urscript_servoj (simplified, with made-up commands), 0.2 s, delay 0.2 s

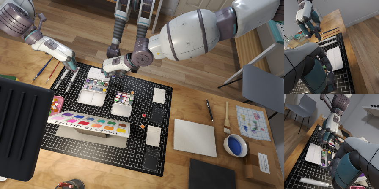R joints 55 50 -34 116 87 -64 -40, 596 -137 84, 4 21 -98, 19 96 21, 0, tips 30 54 100, 26 60 154, 8 54 93. L joints 132 41 -136 121 73 -16 14, 542 42 42, -7 -2 -100, -30 95 0, 0, tips 24 -42 133, 27 -71 135, 9 -54 80. Torso joints 421. Base. Camera 947 177 654, -49 5 -87, -21 96 17
right: servoj([0.9539, 0.8776, -0.5960, 2.0177, 1.5202, -1.1100, -0.6989])
right: rq_move(255)
right: set_thumb([0.030, 0.054, 0.100])
right: set_index([0.026, 0.060, 0.154])
right: set_middle([0.008, 0.054, 0.093])
left: servoj([2.2969, 0.7086, -2.3721, 2.1163, 1.2759, -0.2754, 0.2377])
left: rq_move(255)
left: set_thumb([0.024, -0.042, 0.133])
left: set_index([0.027, -0.071, 0.135])
left: set_middle([0.009, -0.054, 0.080])
set_torso([0.421])
set_base([0.000, 0.000, 0.0000])

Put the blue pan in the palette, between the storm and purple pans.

right: servoj([0.9304, 0.9216, -0.5674, 2.0321, 1.5745, -1.1178, -0.7385])
right: set_thumb([0.029, 0.055, 0.100])
right: set_index([0.026, 0.059, 0.153])
right: set_middle([0.008, 0.054, 0.094])
left: servoj([2.1892, 0.6471, -2.2350, 1.9561, 1.8931, -0.3695, -0.3031])
left: set_thumb([0.025, -0.047, 0.131])
left: set_index([0.028, -0.067, 0.133])
left: set_middle([0.009, -0.055, 0.079])
set_torso([0.423])
set_base([0.000, 0.000, -0.0001])
